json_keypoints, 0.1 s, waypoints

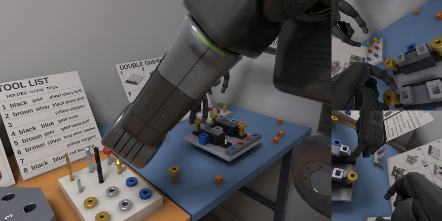R 536 -137 152, 0 0 -100, 25 97 0, 21, tips 15 22 124, 15 73 125, 6 44 74, -10 40 66, -22 39 60. L 444 16 96, 2 0 -100, -53 85 -1, 5, tips -2 -32 125, 32 -59 125, 7 -45 69, -10 -42 62, -21 -40 56. Base. Camera -187 456 425, 84 -42 -36, -46 -88 -4
{"right": {"points": [536.0, -136.1, 271.7, 530.6, -156.5, 151.8, 541.0, -116.5, 151.6], "thumb": [14.9, 21.7, 123.7], "index": [15.4, 72.6, 125.1], "middle": [6.0, 43.6, 73.9], "ring": [-10.3, 40.1, 65.7], "little": [-21.7, 39.4, 59.8]}, "left": {"points": [442.5, 16.3, 215.5, 437.9, 27.2, 95.5, 451.1, 5.8, 95.6], "thumb": [-1.9, -32.0, 124.8], "index": [31.6, -59.4, 125.4], "middle": [6.5, -44.8, 69.5], "ring": [-9.8, -41.9, 61.8], "little": [-21.1, -40.4, 56.1]}, "base": [0.0, 0.0, 0.000]}

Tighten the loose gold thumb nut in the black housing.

{"right": {"points": [535.7, -136.9, 271.5, 530.3, -157.4, 151.6, 540.6, -116.9, 151.4], "thumb": [15.0, 21.8, 123.8], "index": [14.8, 73.0, 125.0], "middle": [5.9, 43.8, 73.8], "ring": [-10.4, 40.0, 65.6], "little": [-21.1, 39.5, 59.0]}, "left": {"points": [442.7, 16.0, 215.3, 437.0, 28.4, 95.2, 452.1, 3.9, 95.4], "thumb": [-1.2, -28.8, 124.9], "index": [31.0, -63.0, 125.5], "middle": [6.5, -44.8, 69.1], "ring": [-9.9, -41.8, 61.3], "little": [-21.4, -40.4, 55.9]}, "base": [0.3, 0.1, 0.000]}
